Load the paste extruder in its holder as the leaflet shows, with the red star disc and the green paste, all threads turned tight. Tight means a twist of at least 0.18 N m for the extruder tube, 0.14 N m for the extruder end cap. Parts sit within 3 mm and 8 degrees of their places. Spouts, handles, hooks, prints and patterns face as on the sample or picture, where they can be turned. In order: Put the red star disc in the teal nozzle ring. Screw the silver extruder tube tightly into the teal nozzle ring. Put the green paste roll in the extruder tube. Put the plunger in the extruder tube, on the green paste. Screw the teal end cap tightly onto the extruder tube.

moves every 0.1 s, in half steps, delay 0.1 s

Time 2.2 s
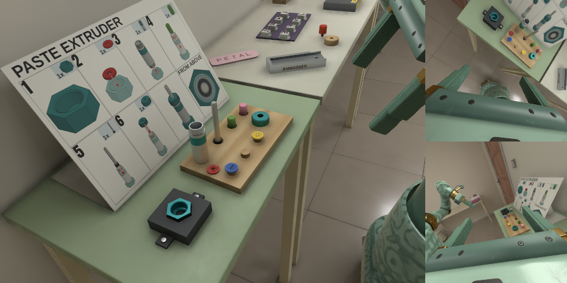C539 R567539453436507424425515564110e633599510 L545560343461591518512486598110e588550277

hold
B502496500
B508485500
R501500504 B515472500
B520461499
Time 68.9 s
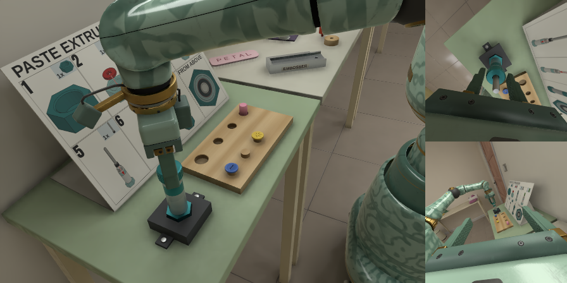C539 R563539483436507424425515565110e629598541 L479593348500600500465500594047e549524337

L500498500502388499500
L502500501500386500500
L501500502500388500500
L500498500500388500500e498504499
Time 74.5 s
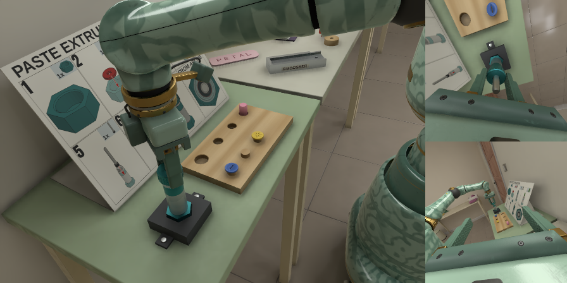C539 R563539483436507424425515565110e629598541 L479594348500600500547500412039e549524337

hold
L502498499500500500510
L502498499500500500508
hold
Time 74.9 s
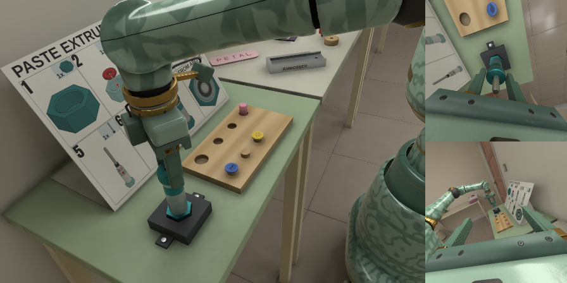C539 R563539483436507424425515565110e629598541 L479594348500600500547500412049e549524337

L500498500502472499500
L500500500502428499500
L502500499500398500500
L502498501500388500500e499500498
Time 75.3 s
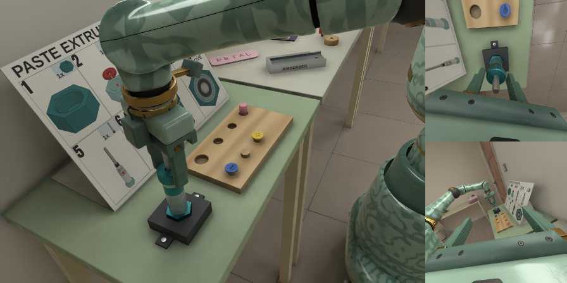C539 R563539483436507424425515565110e629598541 L479594348500600500573500432047e549524337

L502498501500386500500
L500500500502386499500
L500500500502388499500e499504498
L502498499500388500500
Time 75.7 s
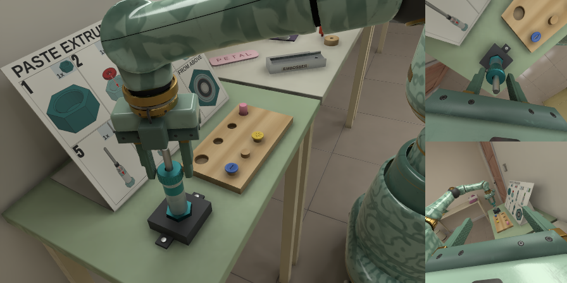C539 R563539483436507424425515565110e629598541 L479594348500600500600500508047e549523337

L502498499500386500500
L500498500500386500500
L500500500502388499500e499504498
L500500500502388499500
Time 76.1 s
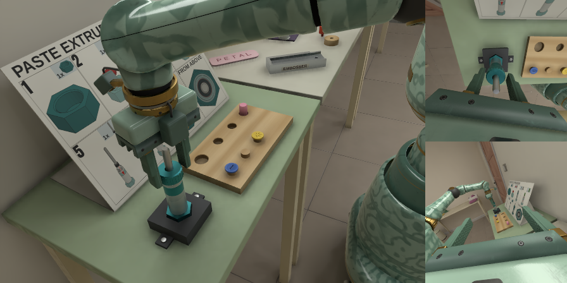C539 R563539483436507424425515565110e629598541 L479594348500600500562500578047e549523337

L501500498500386500500
L502498499500386500500
L502498501502388499500e501504496
L500498500502388499500
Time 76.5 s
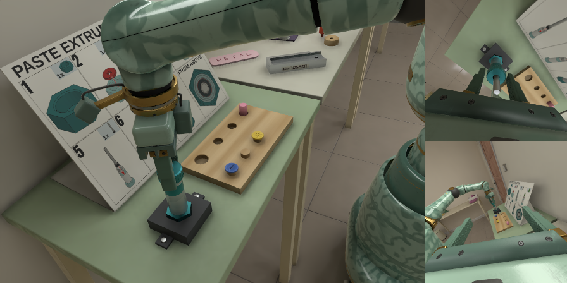C539 R563539483436507424425516565110e629598541 L479594348500600500485500599047e549523337

L499500498499388498500
L500498500500388500500
L502498501500386500500e501504496
L502498499502388499500
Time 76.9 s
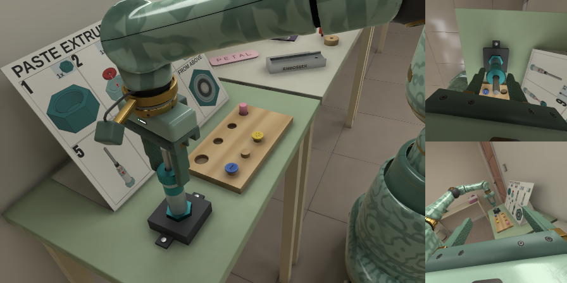C539 R563539483436507424425515565110e629599541 L479594348500600500417500556047e549523337

L502500499502388499500
L500500500502388499500
L500498500499386498500
L500498500499386498500
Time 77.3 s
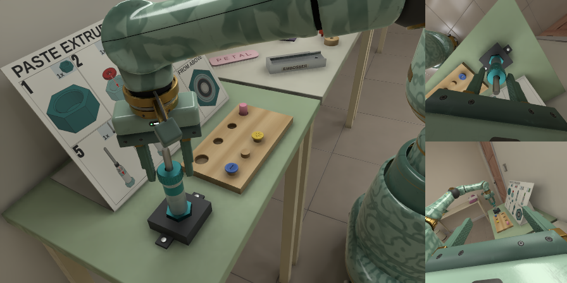C539 R563539483436507424425515565110e629598541 L479594348500600500403500478047e550524336

L502498501502388499500e499504496
L502500499502388499500
L501500498500388500500
L500498500500388500500
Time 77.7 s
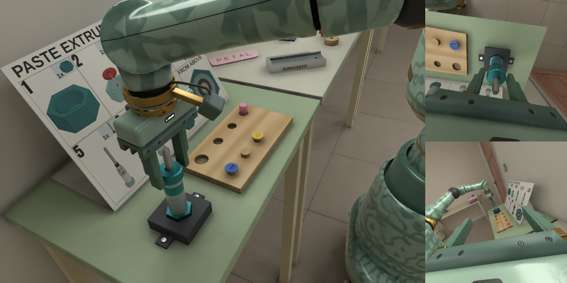C539 R563539483436507424425515565110e629598541 L479594348500600500451500413047e549524336

L501498502502416499500
L502498499502460499500e501506496
L502500499
L502500499500500500487
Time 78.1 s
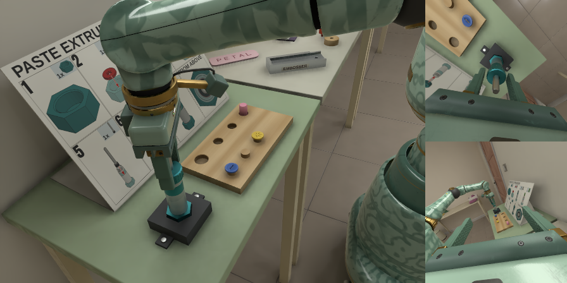C539 R563539483436507424425515565110e629598541 L479594348500600500497500400047e549524336

hold
hold
hold
hold
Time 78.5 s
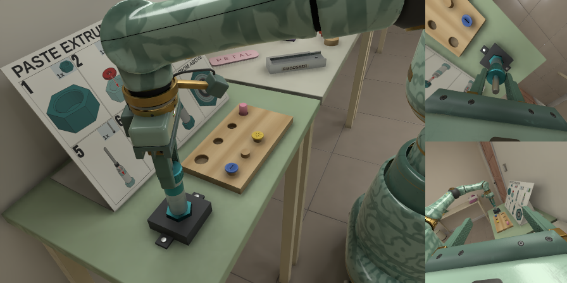C539 R563539483436507424425515565110e629598541 L479594348500600500497500400039e549524336

L500498500500528500500
L500498500498572501500
L502498499498602501500
L502498499499612502500
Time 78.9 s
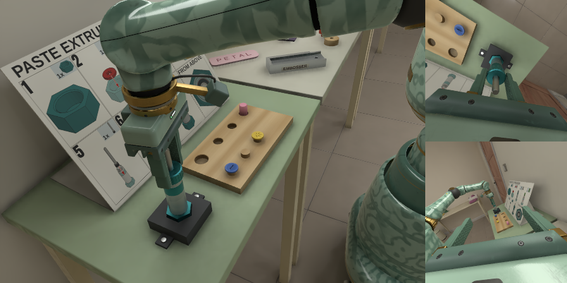C539 R563539483436507424425515565110e629598541 L479594348500600500464500407039e549524336

L500498500501614502500e499502498
L500498500500614500500
L500498500498612501500
L501498502499612502500
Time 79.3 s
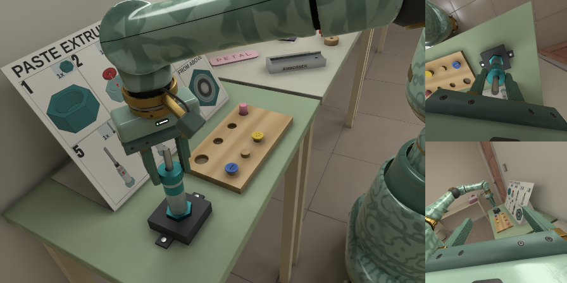C539 R563539483436507424425515565110e629598541 L479594348500600500407501463039e549524337

L502498501499612502500e502504493
L500500500501614502500
L500500500501614502500
L500500500499612502500
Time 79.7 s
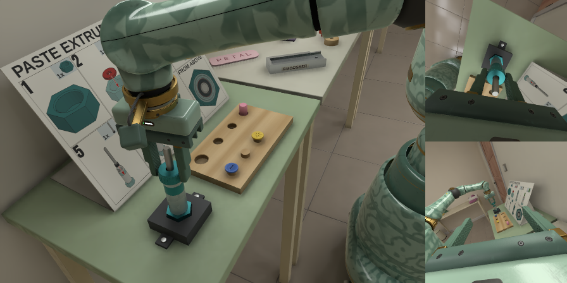C539 R563539483436507424425515565110e629598541 L479594348500600501410500543039e549524336

L500500500499614502500
L500500500501614502500e503504495
L500500500501612502500
L500500500501612502500
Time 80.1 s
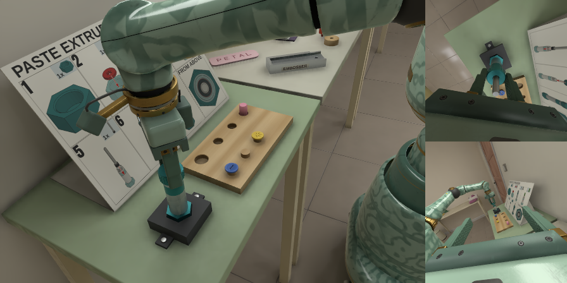C539 R563539483436507424425515565110e629598541 L479594348500600500471500596039e549524337

L501500502501612502500
L501500502500614500500
L501500502500612500500e498506499
L500500500500612500500
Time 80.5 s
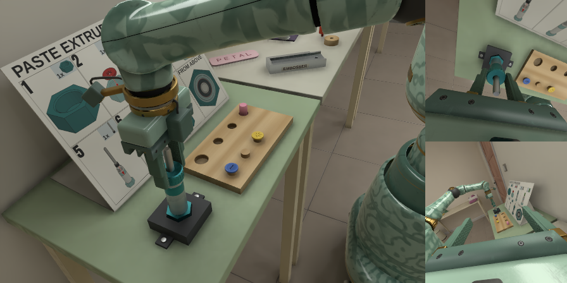C539 R563539483436507424425515565110e629598541 L479594348500600499550501587039e549523337

L502498499500612500500
L502498499500614500500
L502498499500612500500
L502498499500614500500e503502497
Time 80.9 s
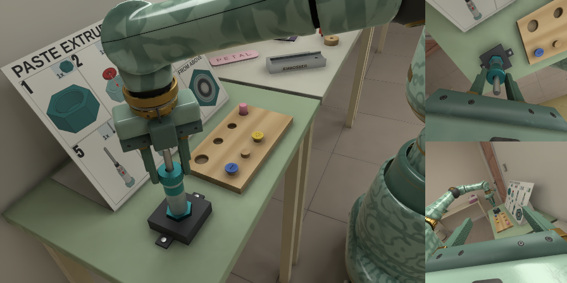C539 R563539483436507424425515565110e629599541 L479594348500600500598500522039e549524337

L502498499500612500500
L502498499500612500500
L500498500498612501500
L500498500498614501500e499506498
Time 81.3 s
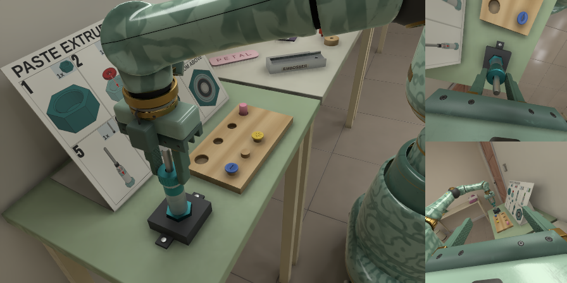C539 R563539483436507424425515565110e629598541 L479594348500600500583500444039e549524337

L500498500501584502500
L502498499501540502500
hold
hold
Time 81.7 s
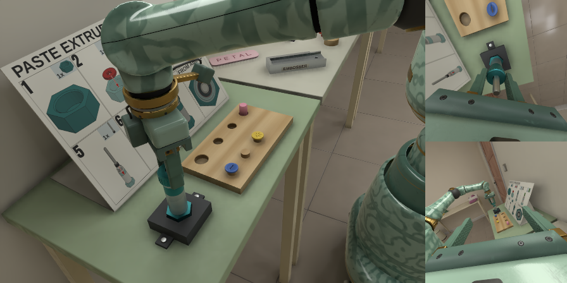C539 R563539483436507424425515565110e629599541 L479594348500600500547500412039e549524336

L500498500500500500510
L500498500500500500508
hold
hold
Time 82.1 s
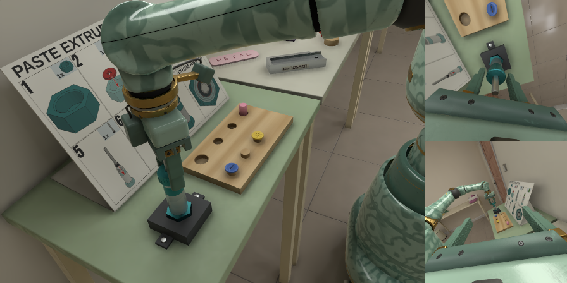C539 R563539483436507424425515565110e629599541 L479594348500600500547500412047e549524336

hold
L502500499500472500500
L502500499500430500500
L500498500502402499500
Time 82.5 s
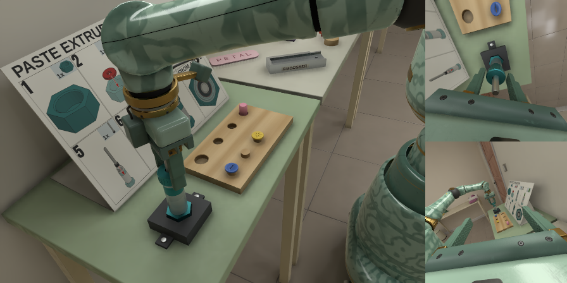C539 R563539483436507424425515565110e629599541 L479594348500600500559500419047e549524336

L500498500502394499500
L500498500500392500500
L502500501500392500500
L502500501502392499500e503504495
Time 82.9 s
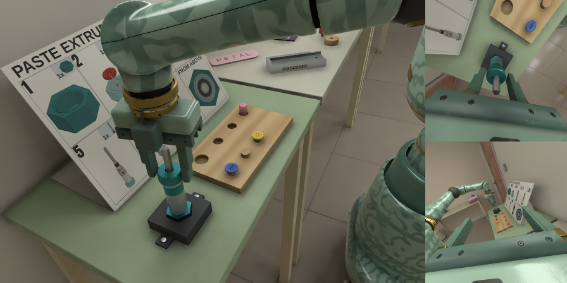C539 R563539483436507424425515565110e629599541 L479594348500600500599500483047e549523337

L502500499502392499500
L501500498502392499500
L500498500500394500500
L500498500500394500500e498504499
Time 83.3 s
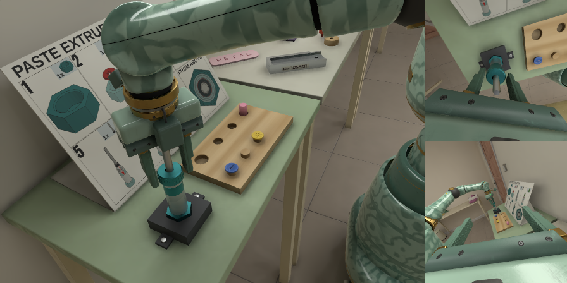C539 R563539483436507424425515565110e629599541 L479594348500600500582500558047e549524336

L500498500500392500500
L502500499502392499500
L501498502502394499500
L500498500502392499500
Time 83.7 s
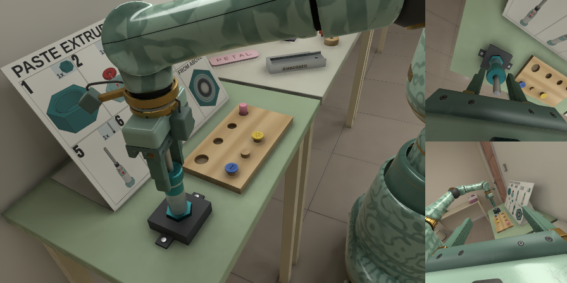C539 R563539483436507424425515565110e629598541 L479594348500600500517500599047e549524336

L502498499500392500500e501504496
L502500499499420498500
L502500499499462498500
L500498500500490500500
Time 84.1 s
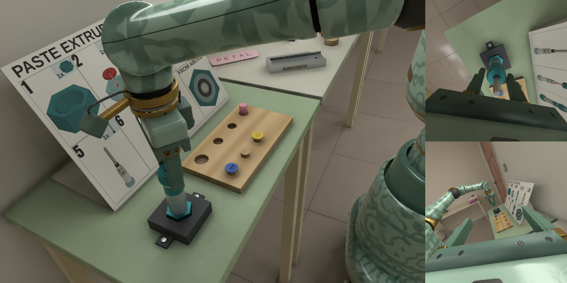C539 R563539483436507424425515565110e629599541 L479594348500600500454500589047e549524336

L500498500501500502481
hold
hold
hold
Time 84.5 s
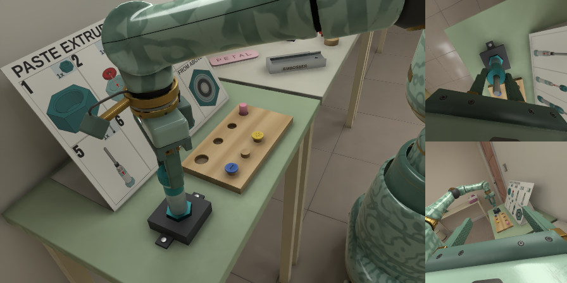C539 R563539483436507424425515565110e629599541 L479594348500600500453500588039e549524336

hold
L502498499500526500500
L502498499500568500500
L500498500498596501500
